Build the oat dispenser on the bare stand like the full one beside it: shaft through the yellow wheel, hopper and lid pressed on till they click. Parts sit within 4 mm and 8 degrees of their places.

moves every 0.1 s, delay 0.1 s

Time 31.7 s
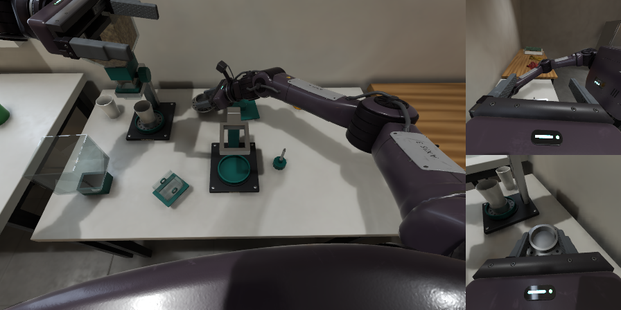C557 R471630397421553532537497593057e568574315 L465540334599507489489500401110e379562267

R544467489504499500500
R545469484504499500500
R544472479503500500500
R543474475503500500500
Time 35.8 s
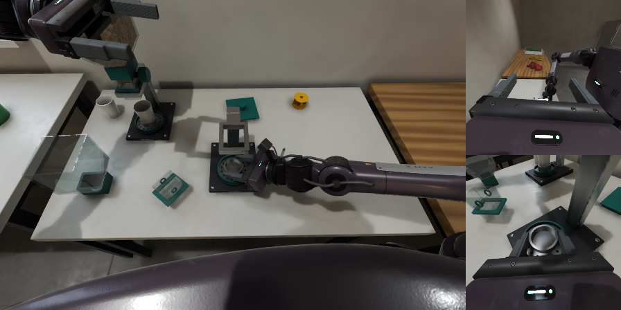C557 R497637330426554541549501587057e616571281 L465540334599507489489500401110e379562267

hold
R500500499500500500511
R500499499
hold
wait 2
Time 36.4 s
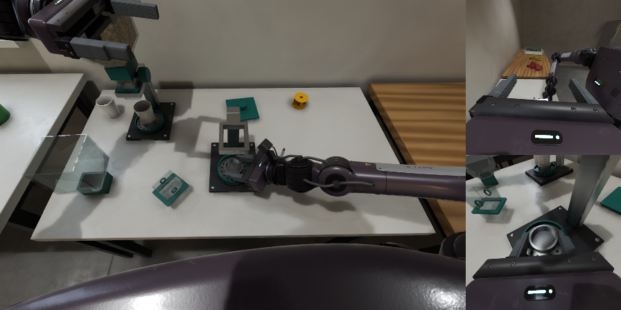C557 R497637330426554541549501587059e616571281 L465540334599507489489500401110e379562267

hold
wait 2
R504497497 L495503498499498501500
R509493495500500500522 L488506498498495503500
R515488491 L482510498497491506500
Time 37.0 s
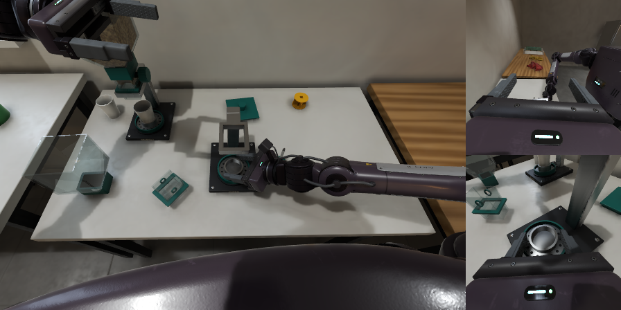C557 R498637330426554541549501587068e617570281 L464541334599507490490499400110e378562266

R519484486 L480514499496487508500
R518482481 L481515500496485508500
R512482477499500499500 L483515501495484509500
R499488475494503497500 L485515501495484509500
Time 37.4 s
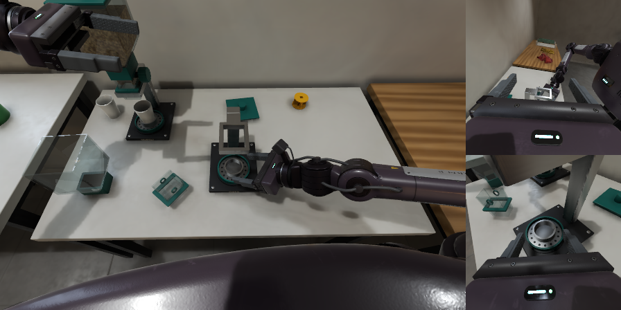C557 R506631324426554541549501587087e623563273 L456547335598518508509494401110e373562256

R486494473489505496500 L486515501495484509500
R475497472487506495500 L486515501495484509500
R469498472486506493500 L486515500494485509500
R464497474487506492500e461524558 L486514498494485509500
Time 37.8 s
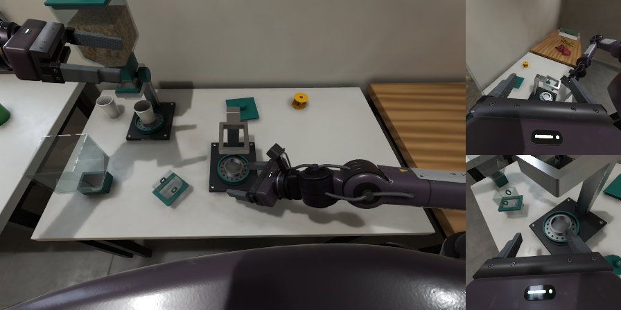C557 R501627313432563537555510583090e621564275 L449553336590532529534489407110e369559245

R461496477489505492500e444522568 L485514498495485509500
R460494482492503492500e428516568 L485514497495485508500
R460492486496502493500e417506559 L485514496495485508500
R459488492500501492500 L484514496495485509500
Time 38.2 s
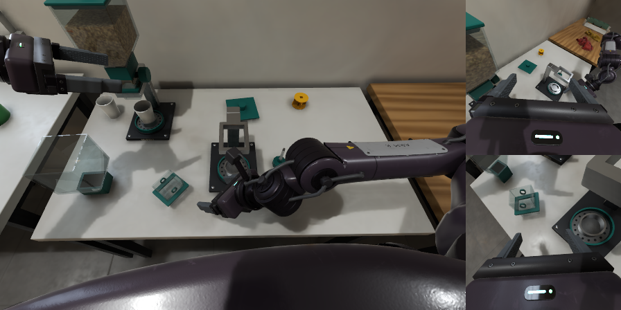C557 R481625303443577530562516577090e589573308 L442561335574548547559487420110e368553233

R458486498503500492500e411477540 L483514495495485509500
R461489506504499493500e428462526 L482515495494485509500
R469495512505498494500e450460514 L481516494494484509500
R480500511504499496500e469470507 L480516494494484509500
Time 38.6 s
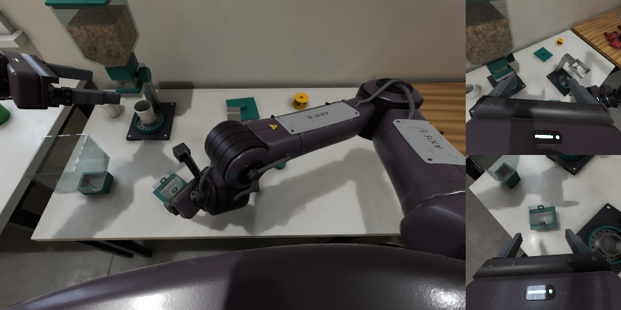C557 R466621303451581533563507577090e563564319 L435567334557560556575489435110e368551229

R491504507503500498500e484485502 L478517494494485509500
R497504503e495495501 L476519494494485509500
L474522493494485508500
R500500500 L477520494495488507500
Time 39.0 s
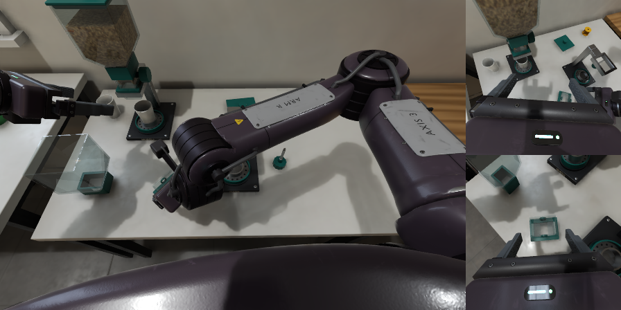C557 R459622307454581537563500578090e554556321 L424575332534571561589495456110e368549227

R500500499 L483515495497492505500
L491508497
L498503498499499501500
hold
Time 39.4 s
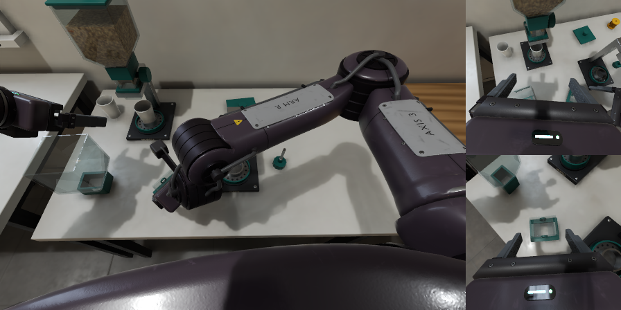C557 R459622307454581536563500578090e554556321 L416582330521576561595500468110e368548225

hold
hold
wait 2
L502498498
hold
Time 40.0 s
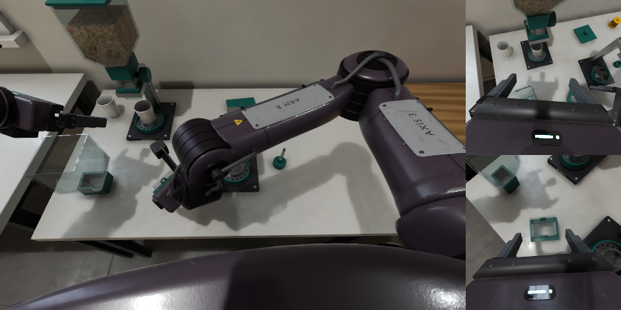C557 R459622307454581536563500578090e554556321 L416582330521577561595500468110e368548226

hold
R500502501
R498506503500499500500
R495512505
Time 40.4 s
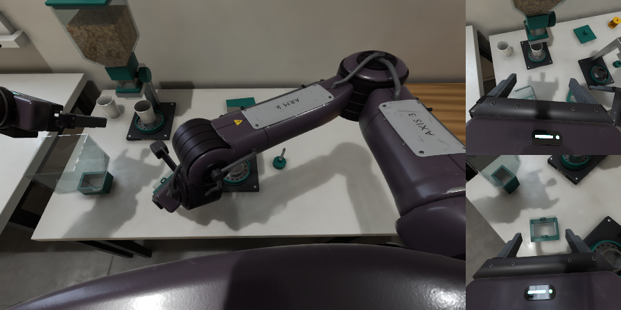C557 R459623307454581536563500578090e554556321 L417582330521577561595500468110e368548226

R493515506
R492516507
R492516507
R494512505
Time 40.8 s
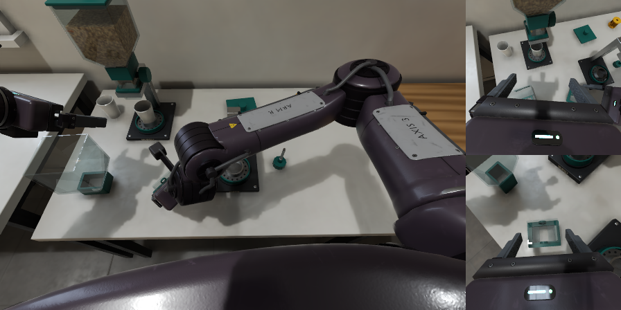C557 R456629310454581536562500578090e553560321 L417582330521577561595500468110e368548226

R496507502
R499503500
hold
R501499500
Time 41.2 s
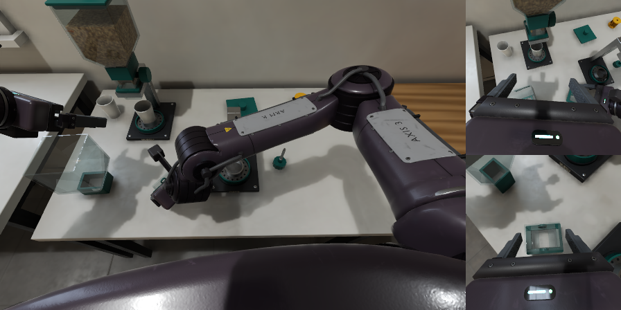C557 R453633312454581536562500579090e552562320 L417582330521577561595500468110e368548226

R501499500500499500471
hold
R501500499
hold
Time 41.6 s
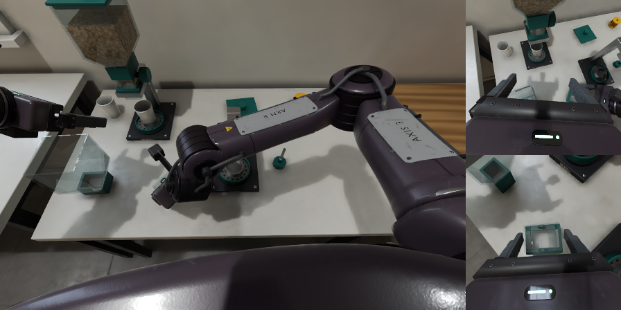C557 R453633312454581535561500579070e553562320 L417582330521577561595500468110e368548226

hold
hold
hold
R501499499500500500495
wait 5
R501494499501500500507
R501487499
R501477500501499500500
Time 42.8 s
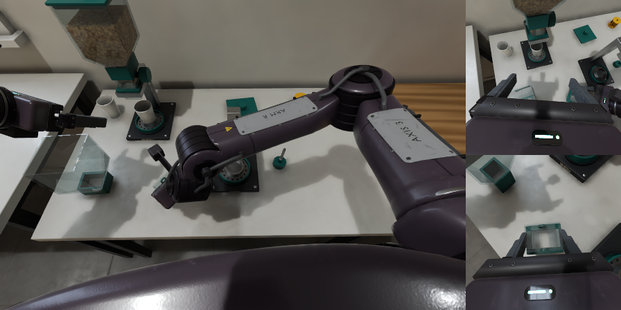C557 R453632312454581536561500579066e552561320 L417582330521577561595500468110e368548226

R503468501501497500500
R507459506503493501500
R511454510504490501500
R514453513505487500500
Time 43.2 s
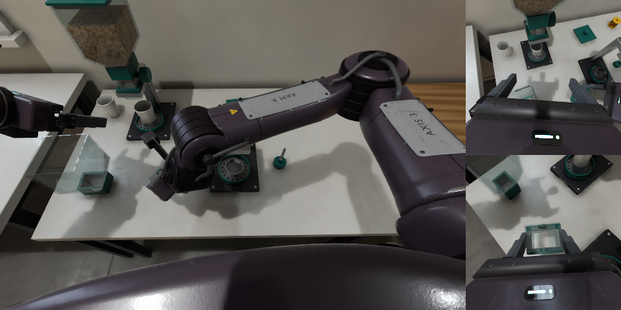C557 R455619313451580535557498582066e556555321 L417582330521577561595500468110e368548226

R516454514505486500500
R519455514504486500500
R521457514503485499500
R525460513502485499500
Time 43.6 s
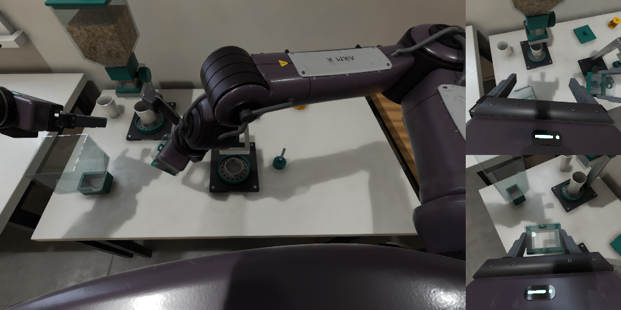C557 R461599320445578530539492592066e571545319 L417582330521577561595500468110e368548226

R530462513501486499500
R536467512499487499500
R540473510497488498500
R544482508496489498500e534496479
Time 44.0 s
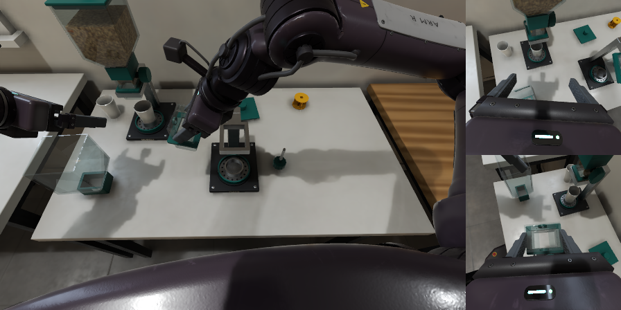C557 R474583326441579518518491598066e588540313 L416582330521577561595500468110e368548226

R546491507495490498500e533499478
R541502505495492499500
R532511502495494499500
R519514500497496499500
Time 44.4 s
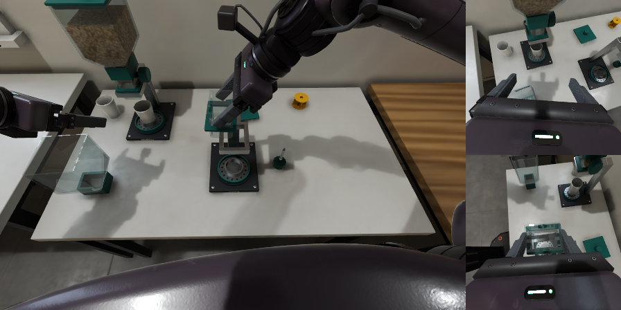C557 R492578329441580504502497600066e602540303 L416582330521577561595500468110e368548226

R508511500499498499500
R502506499
R501502499
hold
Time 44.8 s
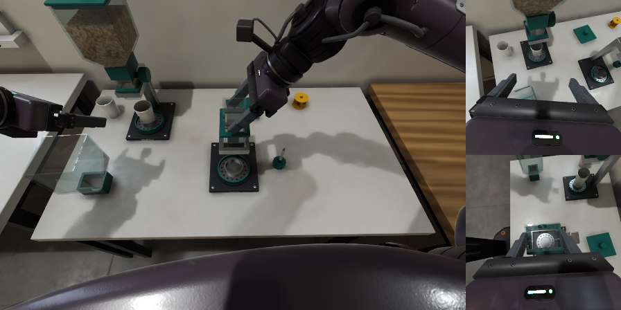C557 R498583330442581499498500600066e605542301 L416582330521577561595500468110e368548225

R501500499499500500500
hold
hold
R500502499
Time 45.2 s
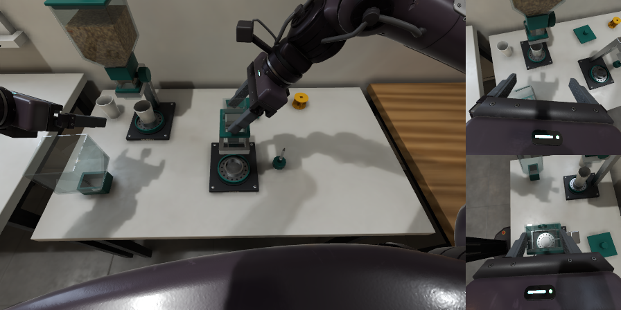C557 R498583330442581498498501600066e605542301 L416582330521577561595500468110e368548226

R500507498
R500511498501500501500
R501514499
R502515499
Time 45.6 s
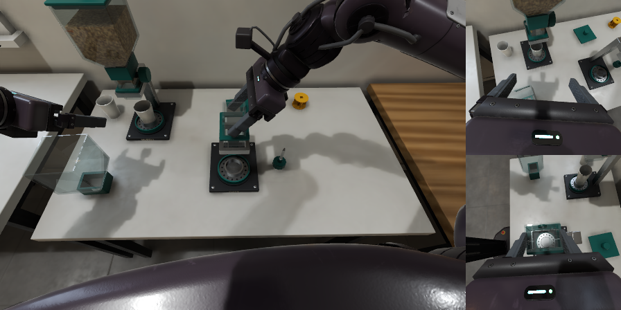C557 R497586329442581499498500600066e605544301 L416582330521577561595500468110e368548226

R501515499
R500512499
R501509499
R501504499
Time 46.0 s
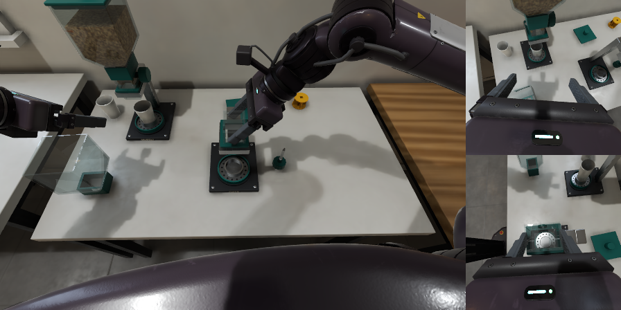C557 R497593329441581499498500600066e606547301 L416582330521577561595500468110e368548226

hold
hold
R500499499500500500516
hold
hold
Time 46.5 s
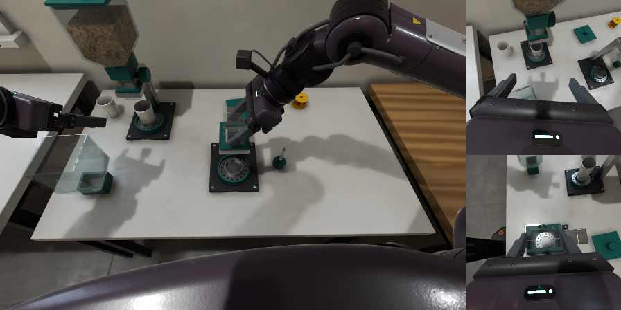C557 R497594329441581499498500600066e606547301 L416582330521577561595500468110e368548226

hold
hold
hold
hold
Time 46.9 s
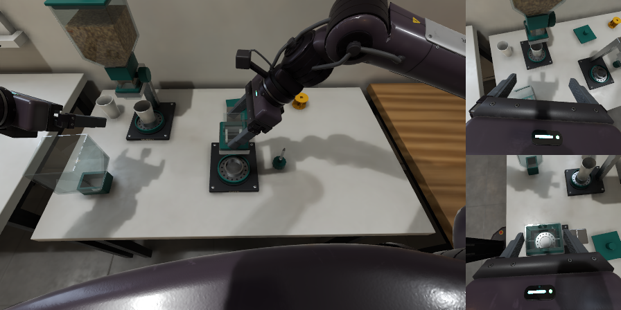C557 R497594330441581499498500600082e606547301 L416582330521577561595500468110e368548226

hold
R505495499
R509489499
R514481499500501500500
R520475501500502500460 L501499498
R525475507500507500460
